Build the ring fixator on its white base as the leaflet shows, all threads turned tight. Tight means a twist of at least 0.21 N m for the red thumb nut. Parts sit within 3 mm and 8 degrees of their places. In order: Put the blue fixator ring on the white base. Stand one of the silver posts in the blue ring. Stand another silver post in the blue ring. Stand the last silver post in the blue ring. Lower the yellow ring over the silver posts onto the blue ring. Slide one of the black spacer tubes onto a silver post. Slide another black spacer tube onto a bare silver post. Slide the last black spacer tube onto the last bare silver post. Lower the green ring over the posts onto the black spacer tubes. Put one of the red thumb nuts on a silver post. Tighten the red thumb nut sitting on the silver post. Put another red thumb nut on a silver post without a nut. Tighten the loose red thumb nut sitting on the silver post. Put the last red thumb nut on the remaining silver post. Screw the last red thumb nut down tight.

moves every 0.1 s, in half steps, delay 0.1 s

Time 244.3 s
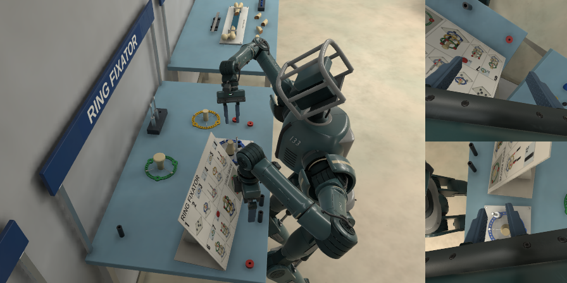C544 R510744538502583444400501498032e547718632 L521737428500600500512500401110e572708380

R420494558500536500500
R416506559500538500500
R417514561500538500500
R417518561500538500500
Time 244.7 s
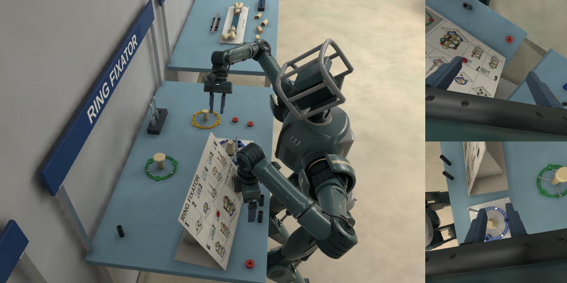C544 R493743550487582445403501525032e548722634 L520737428500600500512500401110e572708380

R417518561500538500500e505502502
R417516561501538502500
R418514563501538502500
R420516562500538500500
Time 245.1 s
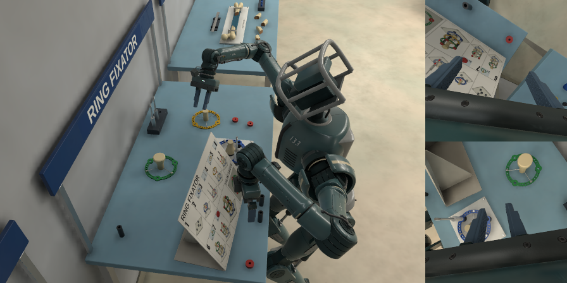C544 R475746564472582450414501550032e548722634 L521737428500600500512500401110e572708380

R418516563501538502500
R418518563501538502500
R420518562500538500500
R420516562500538500500
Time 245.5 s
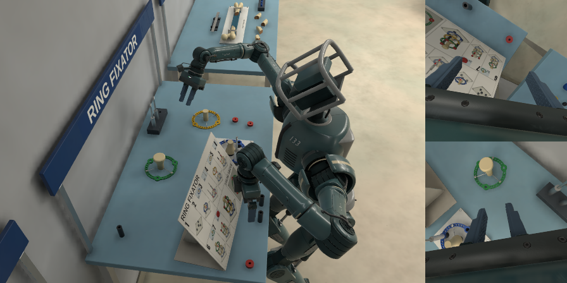C544 R458750577459582460431501572032e545721632 L521737428500600500512500401110e572708380

R419516565501540502500
R419516565501538502500e470482480
R421514564501538502500e466480475
R421514564501538502500
